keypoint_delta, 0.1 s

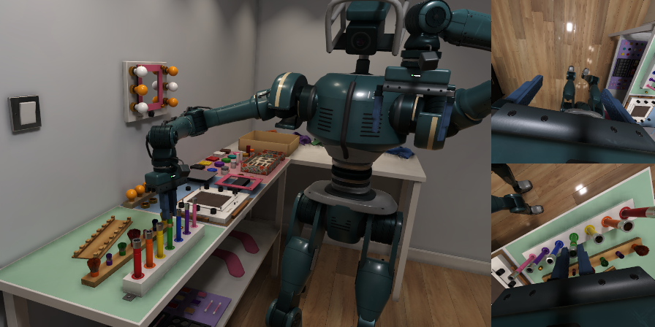R -186 412 916, 8 100 -5, -54 0 -84, 16. L 329 119 716, 0 100 0, -88 0 48, 110. Base. Camera 556, 1 27 96, 100 -5 0

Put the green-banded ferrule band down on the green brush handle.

R500508500491500486509500514 L500500500 B500500500
